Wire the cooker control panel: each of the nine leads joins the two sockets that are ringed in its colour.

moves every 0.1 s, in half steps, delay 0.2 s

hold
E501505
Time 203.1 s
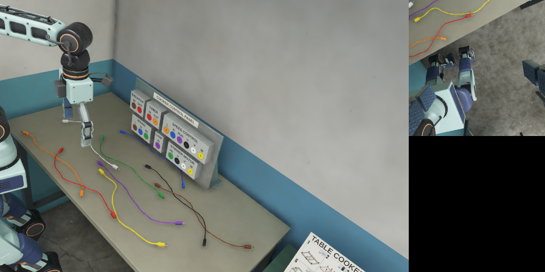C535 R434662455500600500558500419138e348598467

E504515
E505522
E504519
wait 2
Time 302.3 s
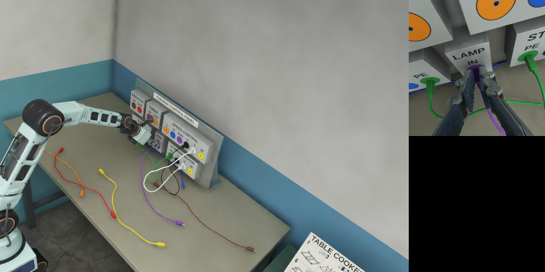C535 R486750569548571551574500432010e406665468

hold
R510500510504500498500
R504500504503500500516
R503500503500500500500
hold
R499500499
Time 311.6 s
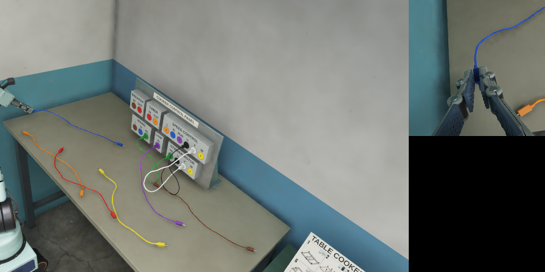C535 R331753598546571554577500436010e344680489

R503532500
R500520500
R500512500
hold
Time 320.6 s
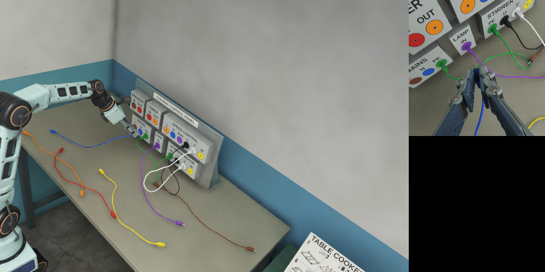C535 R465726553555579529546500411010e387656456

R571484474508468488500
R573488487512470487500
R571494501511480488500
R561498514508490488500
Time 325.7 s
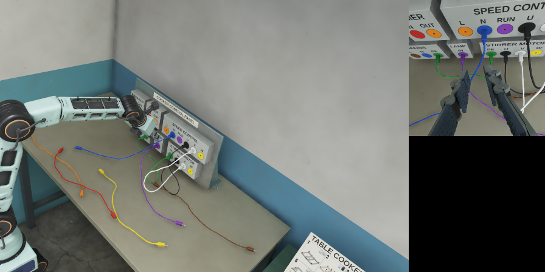C535 R483716538528576558590500457026e395654445

R446520501508462497500
R446522507507462498500
R448522511504462501500
R448522517501462501500
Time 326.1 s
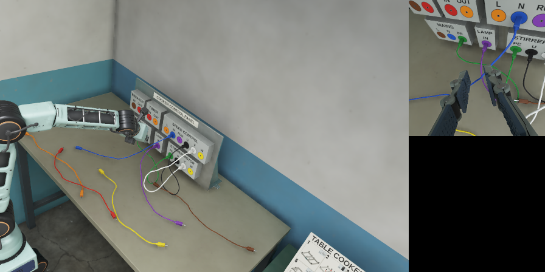C535 R471721537512571569599499484026e392653441

R450524521500462500500
R451522522500462500500
R451522522500462500500
R450522524500462500500
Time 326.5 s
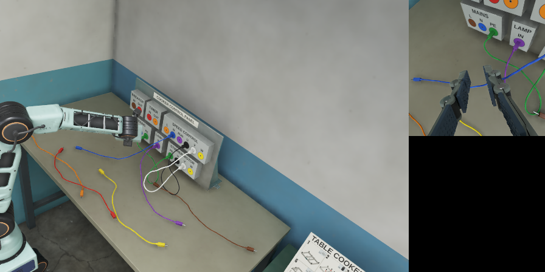C535 R460726541492570571599500512026e396654442

R448522525500460500500
R450522524499462501500
R448522525499462501500
R450522527500462500500
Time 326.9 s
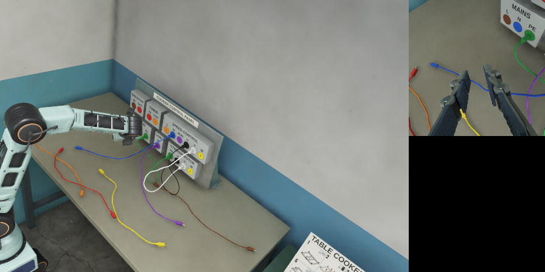C535 R449730546472571565591499540026e402657447

R451522525500462500500
R448522525500460500500
R448522525500462500500
R450522524500464500500
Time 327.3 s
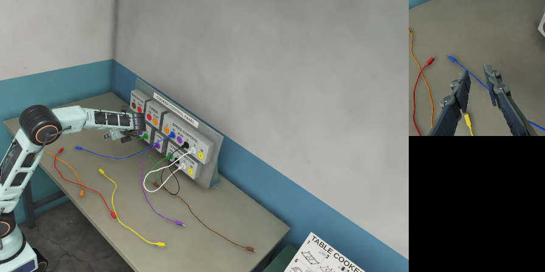C535 R438735551454571554576500565026e410660453

R450520524501462501500
R450520527501462501500
R450522527500462500500
R448522525500464500500
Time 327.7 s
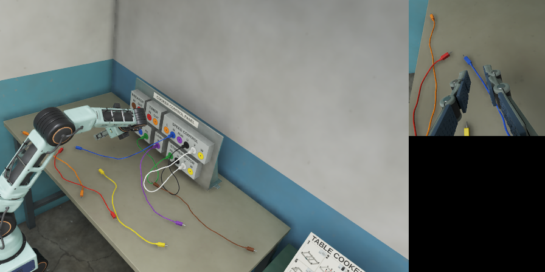C535 R427740557440571538554500584026e416666461

R451522525500464500500
R454520522500468500500
R459518519500474500500
R466512515500484500500
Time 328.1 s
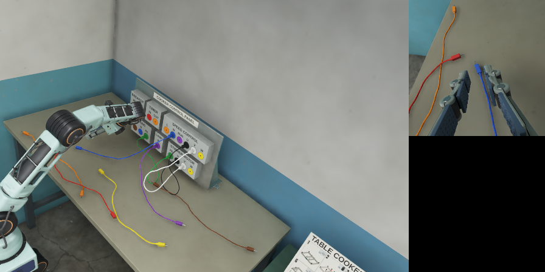C535 R416745562432571520529500596026e421674472

R473510513500492500500e491506519
R482506510e489502512
R489506506
hold
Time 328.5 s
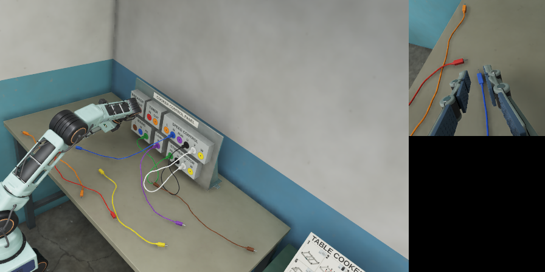C535 R409747565430571512518500598026e421678479

R496500502
hold
hold
hold
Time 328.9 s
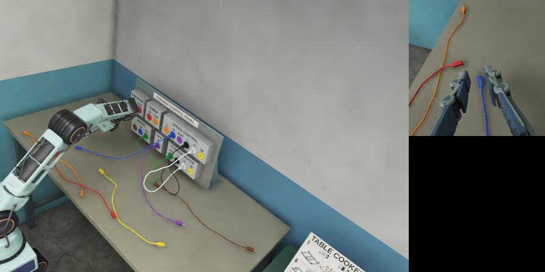C535 R408748566431571513518500598026e420679480

R499510499500498500500
R493524499
R487544499500498500500
R484558499500496500500
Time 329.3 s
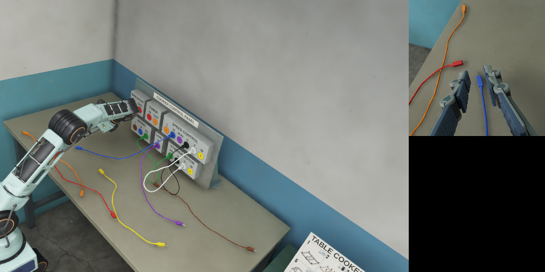C535 R407749566430571512517500598026e420679480

R486560498
R490550499500498500500
R496536499
R500524500
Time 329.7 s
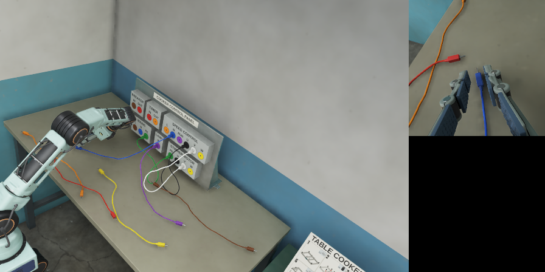C535 R404761565430571511515500599026e421681482

R500514500
R500510500
hold
R500502500
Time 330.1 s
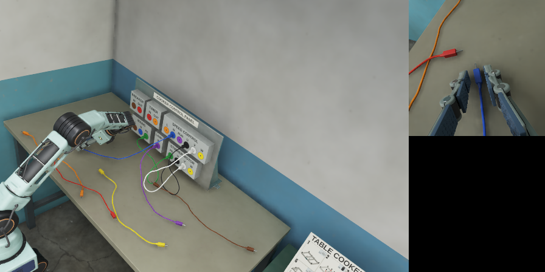C535 R404766565430571510515500599026e422683483

hold
hold
R500500500500500500474
hold
hold
